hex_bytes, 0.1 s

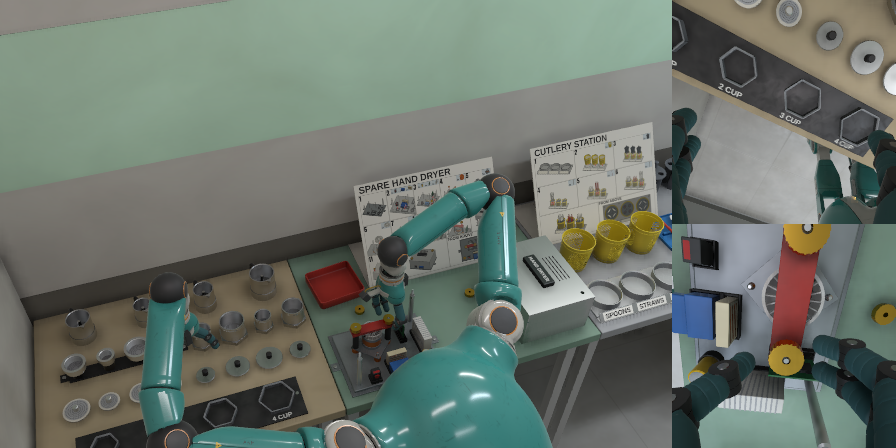R 121 1370 1145, 0 100 1, -49 -1 87, 44, tips 0 -31 145, 12 30 147, -12 29 146. L -340 1261 929, 0 100 0, 74 0 68, 126, tips 0 75 145, 12 -74 147, -12 -74 147. Base. Camera 2346, -1 68 74, 100 1 0

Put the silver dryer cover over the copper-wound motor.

8008017C6800800800A65800800800800800800800800800800800800800800800000800800800800800800800800800800800800
